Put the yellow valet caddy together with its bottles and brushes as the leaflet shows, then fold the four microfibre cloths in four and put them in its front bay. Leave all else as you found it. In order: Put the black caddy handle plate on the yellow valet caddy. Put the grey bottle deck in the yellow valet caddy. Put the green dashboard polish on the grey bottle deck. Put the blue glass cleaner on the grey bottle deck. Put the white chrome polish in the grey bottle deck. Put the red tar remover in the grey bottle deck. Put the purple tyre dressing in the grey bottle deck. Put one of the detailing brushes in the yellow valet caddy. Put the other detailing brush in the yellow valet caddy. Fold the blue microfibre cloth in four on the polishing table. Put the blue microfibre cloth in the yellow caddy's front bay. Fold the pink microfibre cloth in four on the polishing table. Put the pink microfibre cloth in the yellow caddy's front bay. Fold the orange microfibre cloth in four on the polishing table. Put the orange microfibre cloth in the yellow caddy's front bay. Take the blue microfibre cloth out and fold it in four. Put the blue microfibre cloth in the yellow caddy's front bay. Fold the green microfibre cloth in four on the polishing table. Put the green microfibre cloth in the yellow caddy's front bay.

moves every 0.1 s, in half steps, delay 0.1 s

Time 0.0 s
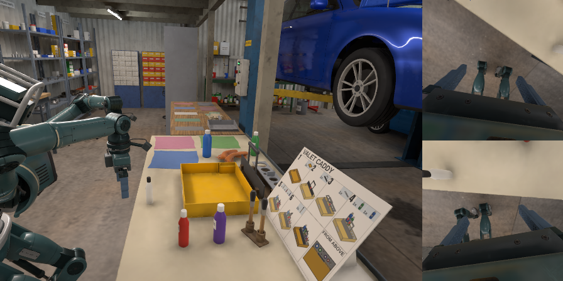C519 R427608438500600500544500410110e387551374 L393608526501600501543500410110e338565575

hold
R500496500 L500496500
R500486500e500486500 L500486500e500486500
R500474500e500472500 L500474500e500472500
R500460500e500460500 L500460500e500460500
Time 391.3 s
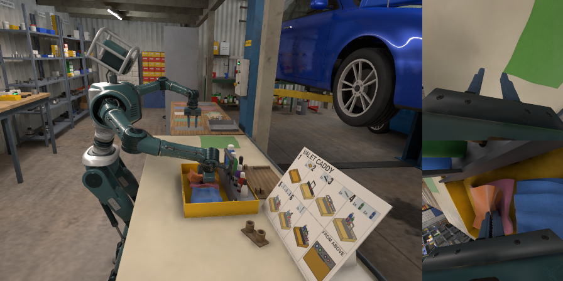C519 R494638519489576564513565425004e427580479 L470616665500600500599500516036e414551713

R501500492516500504500
R501500494516500502500
R501500494516500502500
R501498494514500503500
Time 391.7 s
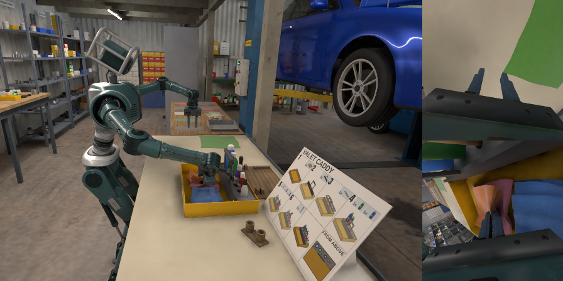C519 R494638518488569571511572432004e428582480 L470616665500600500599500516036e414551713

R502500496510500501500
R500500498
hold
hold
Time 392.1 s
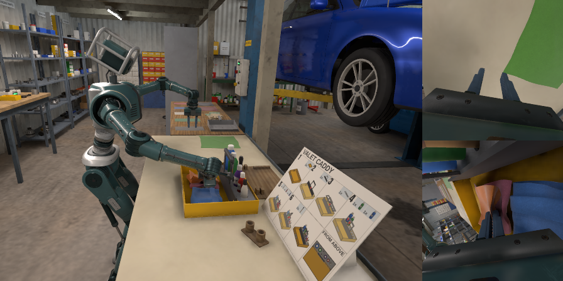C519 R495637517487564576511577437004e429584482 L470616665500600500599500516036e414551713

hold
R500500500500500500518
hold
hold
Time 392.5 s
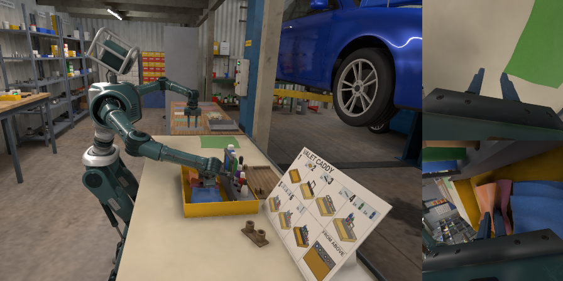C519 R495637517487564576511577437013e429583481 L470616665500600500599500516036e414551713

hold
hold
hold
hold
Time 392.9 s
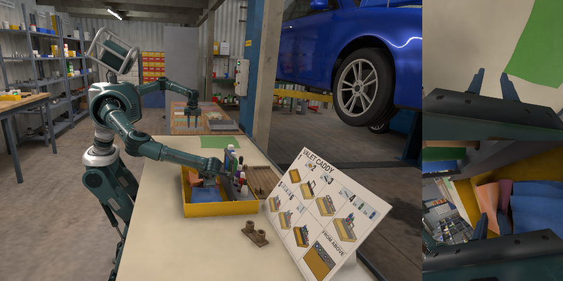C519 R495637517487564576511577437022e429583481 L470616665500600500599500516036e414551713

hold
R504490484
R507478465498500500500
R506468459492500501500
R505466465486500499500
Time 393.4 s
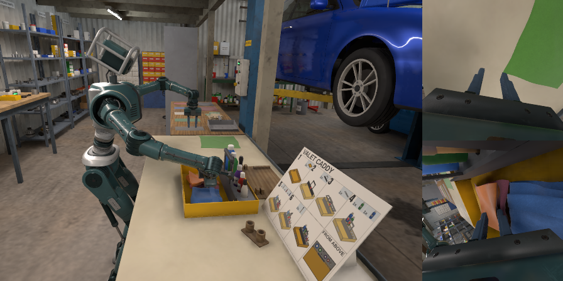C519 R495634513487564575511577437022e430583482 L470616665500600500599500516036e414551713

R505462469480500496500
R506462473475500494500
R498468482471500495500
R491474491467500495500
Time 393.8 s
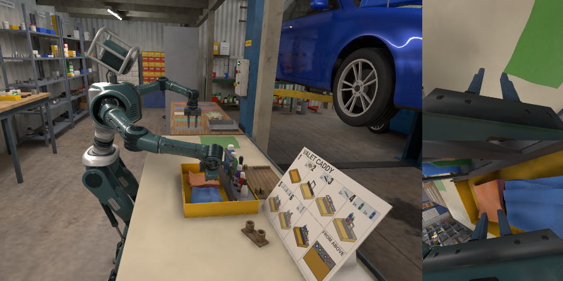C519 R496627506489576564513565425022e429578480 L470616665500600500599500516036e414551713

R487480495467500495500
R486482497467500495500
R484482500465500495500
R486478501465500493500
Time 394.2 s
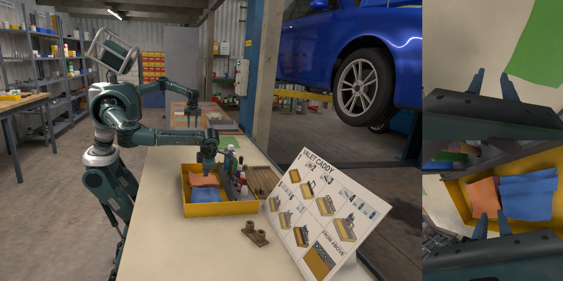C519 R494623505492589544514545412022e424573476 L470616665500600500599500516036e414551713

R486470503467500495500
R486460505467500495500
R487456507467500495500
R487458507469500495500e500480498
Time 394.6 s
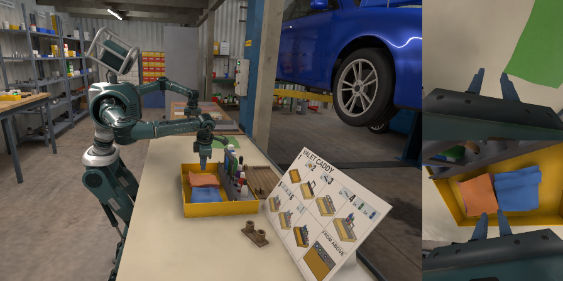C519 R491616506496598521516521404022e421569474 L470616665500600500599500516036e414551713

R492472505482500498500
hold
hold
R500502500500500500500
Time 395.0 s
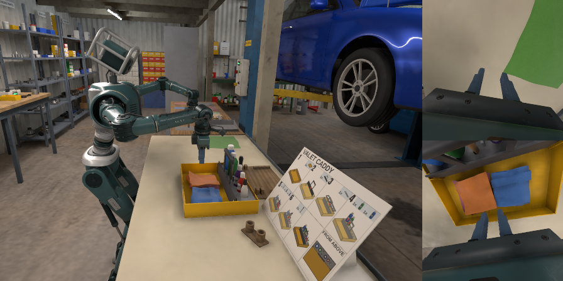C519 R490611507498600510516510402022e422567474 L470616665500600500599500516036e414551713

hold
hold
hold
R509512485499498494510
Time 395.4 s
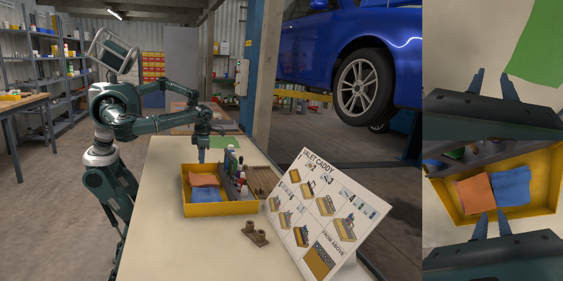C519 R490611507498600510516510402022e422567474 L470616665500600500599500516036e414551713

R517524472497498488500
R523530468497500484500
R523530468497502484500
R523530468497500484500
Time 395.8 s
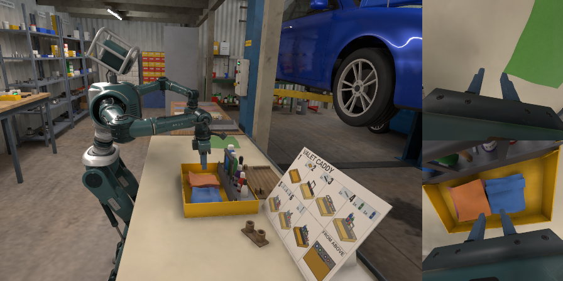C519 R493616502506599508517507402032e420567473 L470616665500600500599500516036e414551713

R523528468496500482500
R523528468496500482500
R521528468497500484500
R521530470499500486500
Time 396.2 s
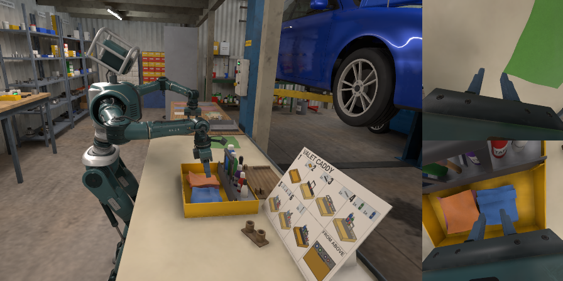C519 R498622495518598505517502402032e416568471 L470616665500600500599500516036e414551713

R522532474499500486500
R520536480499500488500
R521540486501500490500
R521540488501500492500
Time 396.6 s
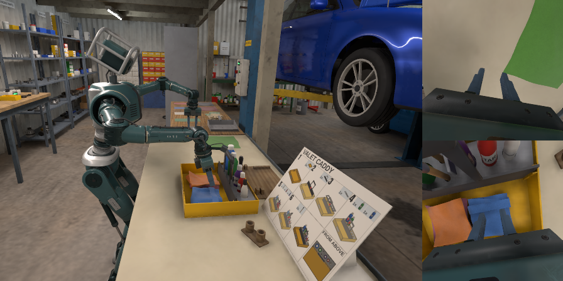C519 R502629490527596505518500402032e414570470 L470616665500600500599500516036e414551713

R521540486501502492500
R521538486501500492500
R519536488501500492500
R512524495
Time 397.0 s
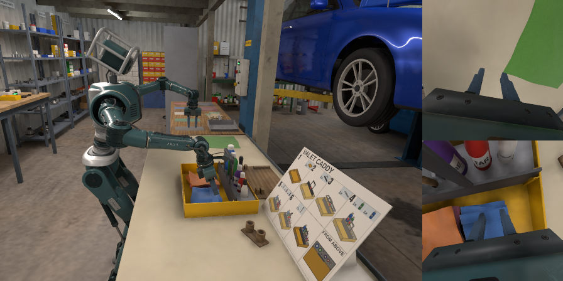C519 R506637487532595506518500402032e416572471 L470616665500600500599500516036e414551713

R504510498
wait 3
R500500500
R500504500
R500510500
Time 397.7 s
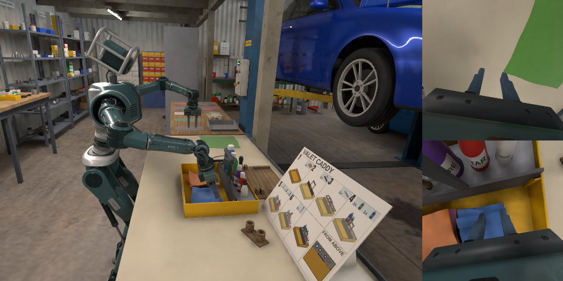C519 R507639487533594506517500402032e416573471 L470616665500600500599500516036e414551713

R500512500
R502512500
R502512500
R500512500
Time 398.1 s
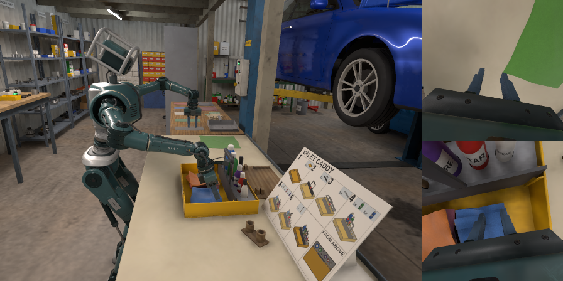C519 R508641487533594506517500401032e417573472 L470616665500600500599500516036e414551713

R500512500
R500510500
R500506500
R500504500500502500500
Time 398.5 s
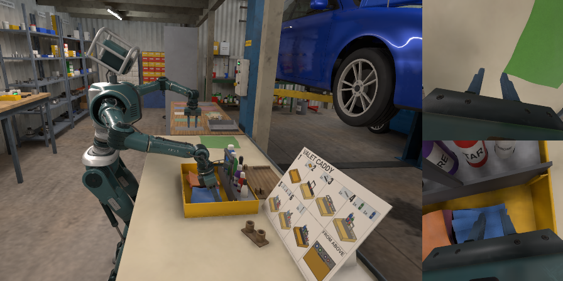C519 R508644487533594506517500402032e417574472 L470616665500600500599500516036e414551713

hold
R500500500
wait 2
R500502500
R500504500
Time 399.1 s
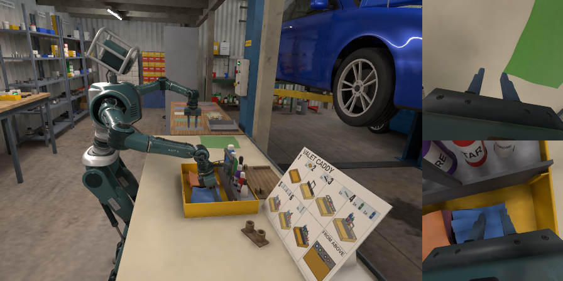C519 R508644487533594506516500401032e417574472 L470616665500600500599500516036e414551713

R500506500
R500506500
hold
R500504500
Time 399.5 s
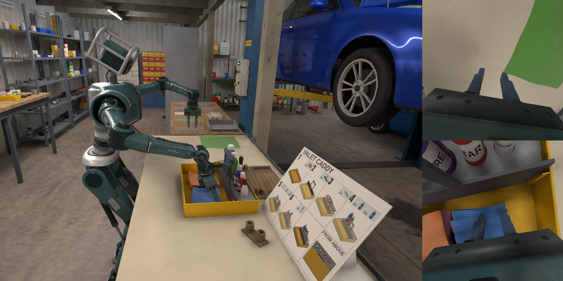C519 R508645487534594506516500401031e417574472 L470616665500600500599500516036e414551713

hold
hold
R500504500
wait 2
R500504500500500500497
hold
R500506500500500500497
hold
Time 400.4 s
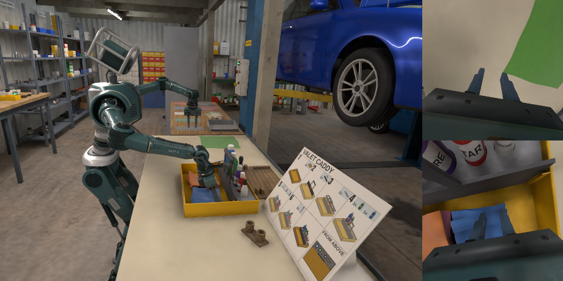C519 R508645487534594506516500401029e417574472 L470616665500600500599500516036e414551713

R500504500500500500497
hold
R500506500500500502497
hold
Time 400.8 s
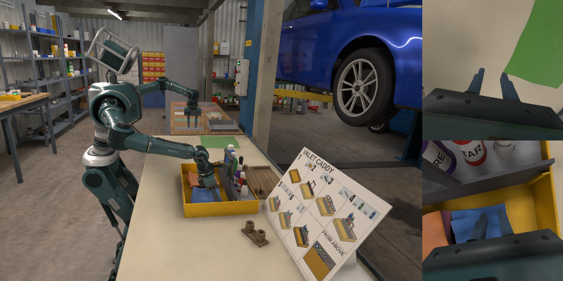C519 R508645487534594506516500401025e417574472 L470616665500600500599500516036e414551713

R500504502500498500497
hold
R500506500500500500497
hold
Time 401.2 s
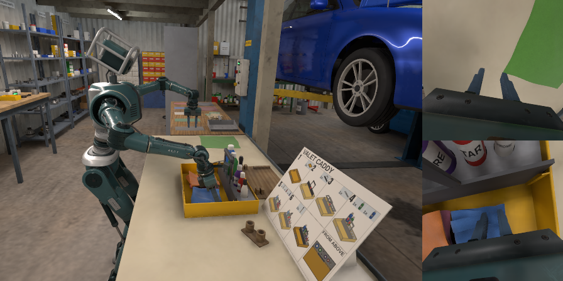C519 R508645486534594506517500401022e417574472 L470616665500600500599500516036e414551713

R500504502500500502497
hold
R500506504502500500497
hold
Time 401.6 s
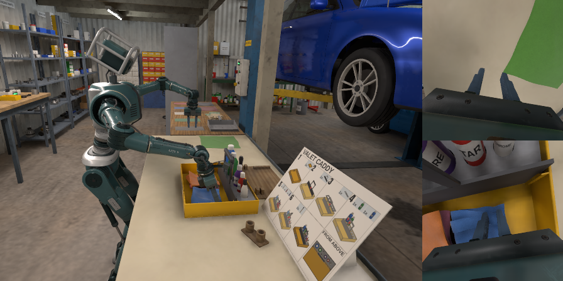C519 R508645486534594505517500401018e417574472 L470616665500600500599500516036e414551713

R500504502500500500497
hold
R500504502500498502497
hold
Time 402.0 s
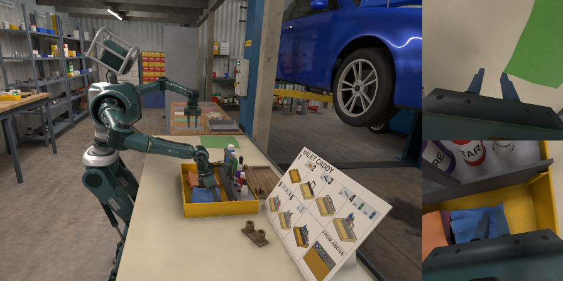C519 R508645486534594505516499401016e417574472 L470616665500600500599500516036e414551713

R500506502502500500497
hold
R500504502500500500497
hold
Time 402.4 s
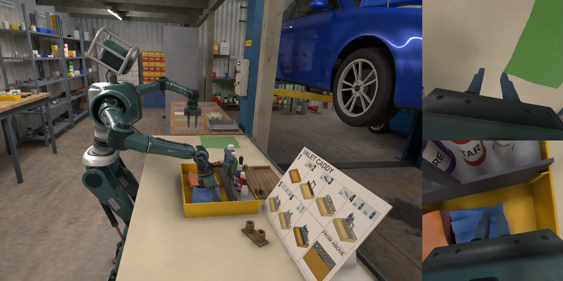C519 R508645486534594506516500401014e417574472 L470616665500600500599500516036e414551713

R502504502500500502497
hold
R500506502500500500497
hold
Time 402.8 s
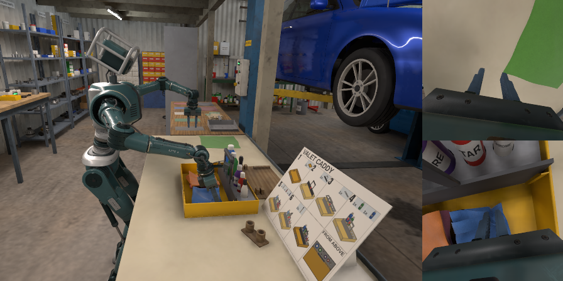C519 R508645486533594505516500401012e417574472 L470616665500600500599500516036e414551713

R500506502500498500497
hold
hold
hold
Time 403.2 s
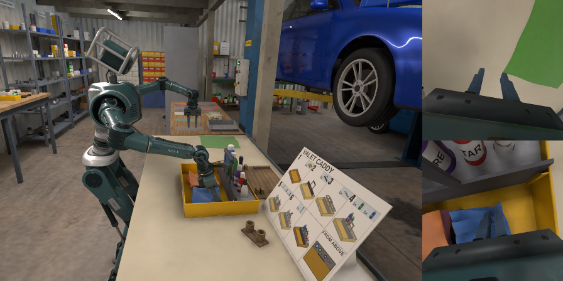C519 R508645486534594505517499401010e417574472 L470616665500600500599500516036e414551713

hold
R500504502502500500495
R500504502502500500495
hold
hold
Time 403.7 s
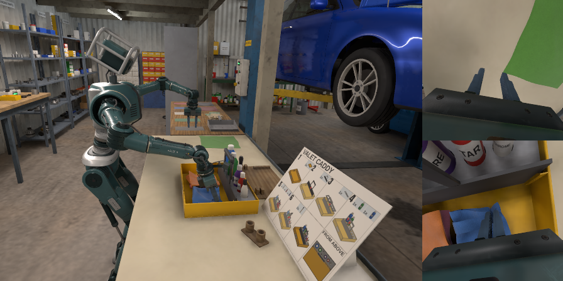C519 R508644486534594506517500401005e417574472 L470616665500600500599500516036e414551713

hold
R500506504500500502490
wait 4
R500496504
R500486504
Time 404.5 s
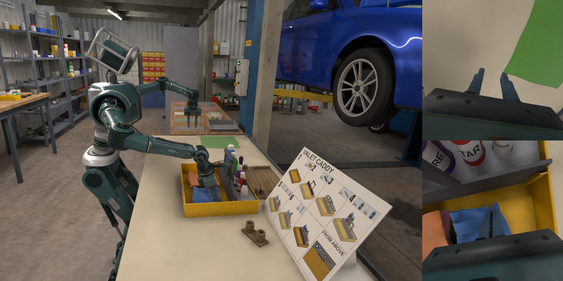C519 R507644486534594505516500401004e417574472 L470616665500600500599500516036e414551713

R500478504
R498476500
R496476498
R496476498
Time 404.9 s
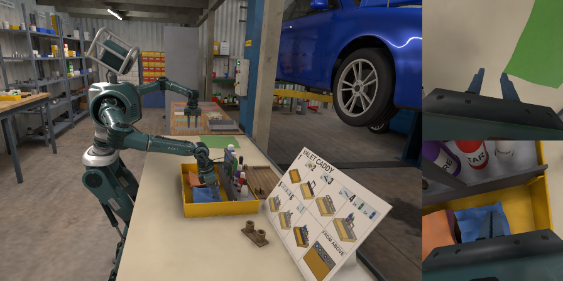C519 R507641487533594506517500401003e416573472 L470616665500600500599500516036e414551713

R496476498
R496476500
R494476501
R494476499
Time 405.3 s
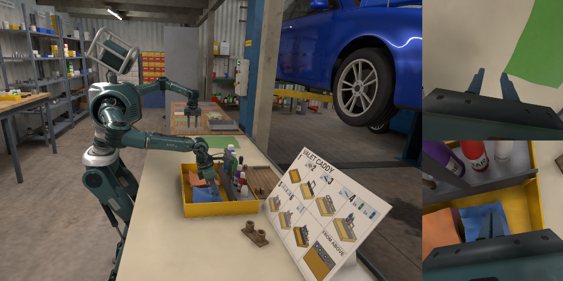C519 R506636486534594506517500401003e415572471 L470616665500600500599500516036e414551713

R496476496
R496478498
R498486500
hold
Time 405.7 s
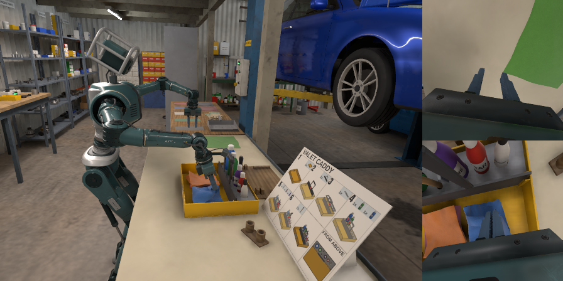C519 R505631486534594506517500401003e413571470 L470616665500600500599500516036e414551713

hold
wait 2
R496470500 L500498498502512496524
R494440499500500502500 L497496494503524494500
R492422499 L495494494505530493500
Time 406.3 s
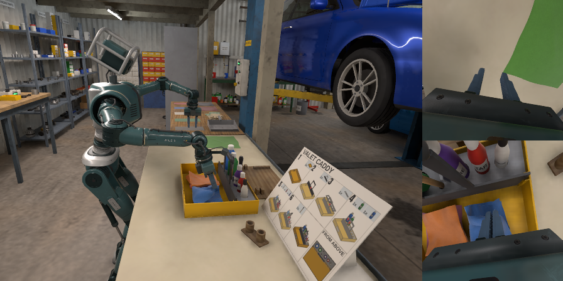C519 R505628486533594506517500401003e413570470 L470616665501600500599499513037e414551713

R492424499500500504500 L495494494505530493500
R494424499 L497492494503528494500
R494426499500500504500 L497492492503528494500
R492426499 L497494492503530492500
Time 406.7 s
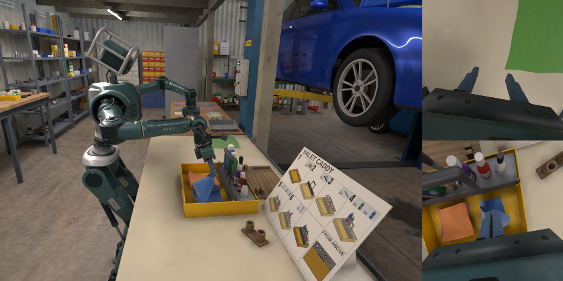C519 R503612486532595506516500401003e412568469 L469614663506600503600494492060e413550714

R492426499498498502500 L495494492505530491500
R492426499498498502500 L495494492505530493500
R494424501500500504500 L497494492503530494500
R496424502500500504500 L497494492503530494500
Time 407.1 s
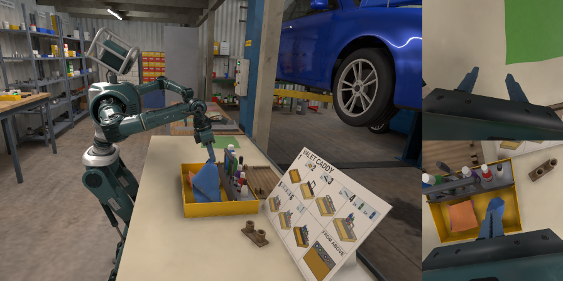C519 R502597485530595505517500401003e414566470 L469613662512599505595490471060e412550714

R496426502498500504500e523480514 L497494492503530494500
R496426502e523476514 L497492492505530493500
R496426502498500502500 L497492492505528491500
R496424502500500504500 L497494492505528489500e490494505
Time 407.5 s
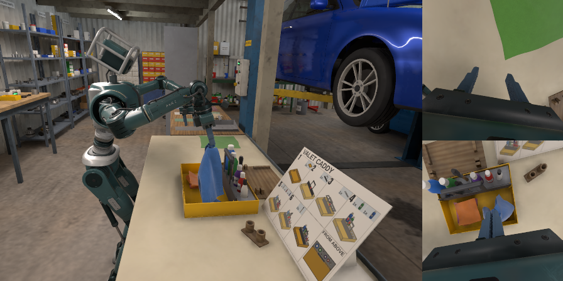C519 R501581486528596505517500401003e419562473 L468611660518598504586487450060e411549715

R496424502500500504500 L497496490505528489500e492494505
R494424503498500504500 L499498490507528487500e494494503
R495428507 L499498490507526487500
R494432523498500504500e518450522 L499496490507526485500
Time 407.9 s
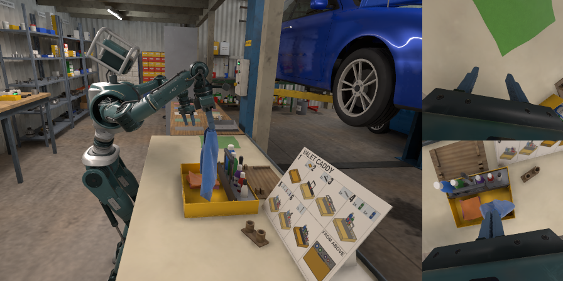C519 R500565486525597505517500401003e426556477 L468610658526596504573483433060e409548716

R492440539498500504500e504436518 L499494490507526485500
R490442547499500506500e494432519 L499494490509526485500
R489448549e498436520 L499496490509526487500
R489458557500500504500e500450520 L499496488507528487500
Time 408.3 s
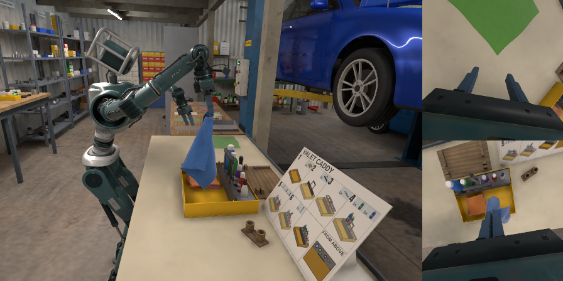C519 R498552493522597504517500401003e428544481 L467609656537593503557480420060e407548717

R490472563500500504500e502466518 L499496488507528487500
R491484571e502470516 L499496490507526485500
R491492573500500502500e499470514 L499496490507526485500
R489496573500500502500e500472516 L499496488507526487500
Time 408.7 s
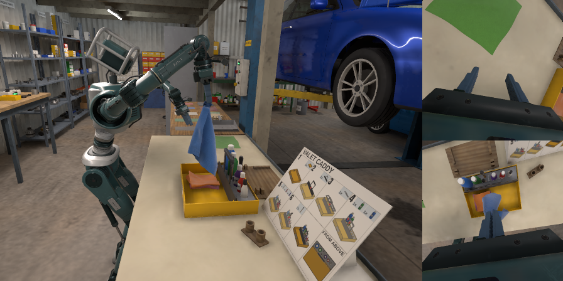C519 R496545506519598504517500401003e428536485 L467608654546589500538480410060e406548718

R490498569500500502500e506478518 L499496488507524487500
R494500545 L499498492505516491500
R498500518
hold
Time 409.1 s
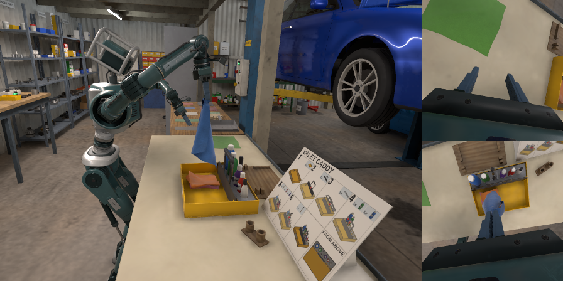C519 R495545519518598503517500401003e428531488 L467608652553584496521482404060e404549720

hold
hold
hold
hold
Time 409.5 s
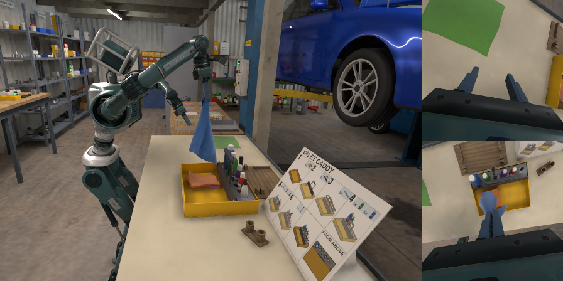C519 R494545519518598503517500401003e428531488 L467608652553584496521482404060e404549720

hold
R499498530498500502500e501482514 L498498496502510496500
R496496561e506472526 L497496492503522490500
R493494577498500502500e513472531 L497496492503528486500
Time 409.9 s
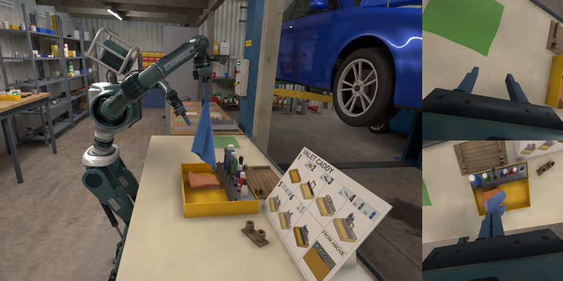C519 R494545521518598503517500401003e428530489 L467608651554584495518482403060e403549720

R491494577500500502500e515480531 L499498490501528486500
R491496575e517482533 L501500488500526484500
R489498575500500502500e517484535 L499502488500526484500
R489496575500500502500e518482537 L499500488498526484500
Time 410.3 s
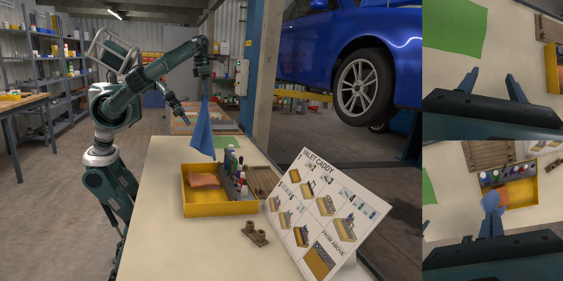C519 R493544537516599502517500401003e431525495 L467607649561578485497483402060e399552723

R491496577500500502500e518482539 L499500488498528484500
R495498575500500502500e518482542 L499500488498528484500
R497502575e518484544 L499500488500526484500
R499504574500500502500 L497500490501526486500
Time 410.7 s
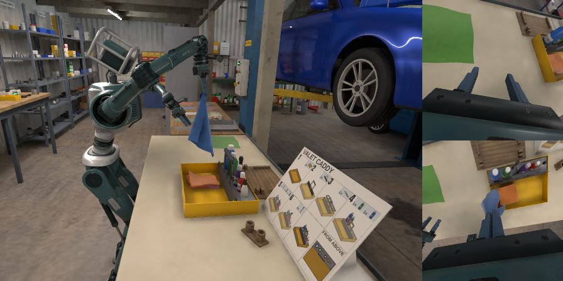C519 R491543553515599502517500401003e435521504 L466607646565571472476484404060e394555726

R501506574 L497500490499526486500
R503506576500500502500 L497500488498526484500
R503506576 L499500488498526484500
R503506576e516490559 L497498488498528484500
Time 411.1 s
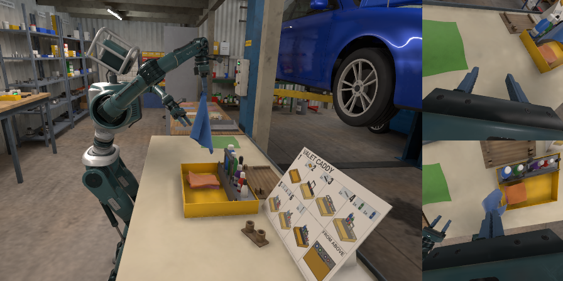C519 R491544568513599502517500401003e440519514 L466607644566563459457488411060e389558728

R503506574e512490559 L497498490498526484500
R503506574500500502500e512494563 L495500488500526484500
R503508574e512498565 L497500488500526484500
R503506576e510498567 L497500488501528486500
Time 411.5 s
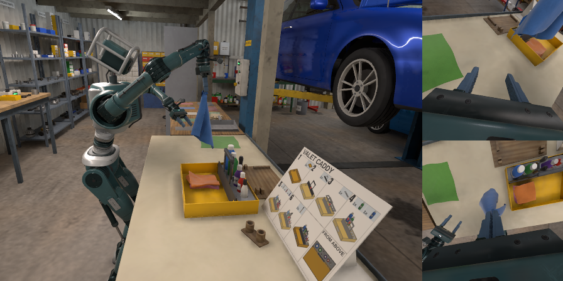C519 R492546584512599502517500401003e443518527 L465607642563556447439493421060e386559729

R503506570e508500566 L495500490499526486500
R502504544 L497500494499516490500
R502502516
hold
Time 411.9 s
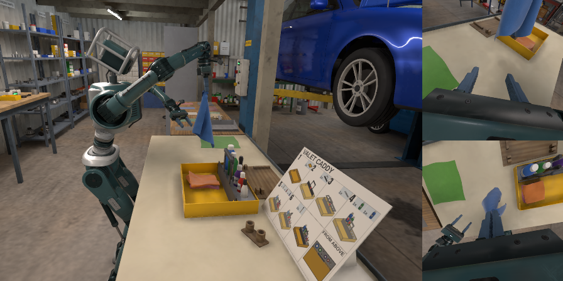C519 R493547598512599501517499401003e445518539 L464607640559550436426499432060e385557729

hold
hold
hold
hold
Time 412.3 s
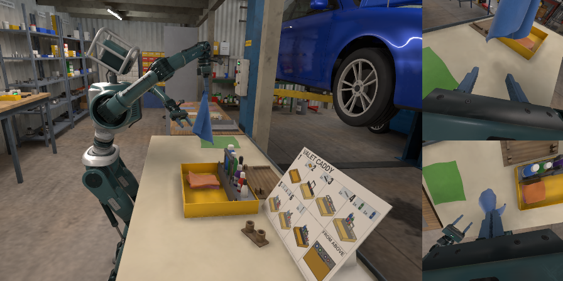C519 R493547598512599502517500401003e444518539 L464607640558550436426500433060e385556729

hold
hold
hold
hold
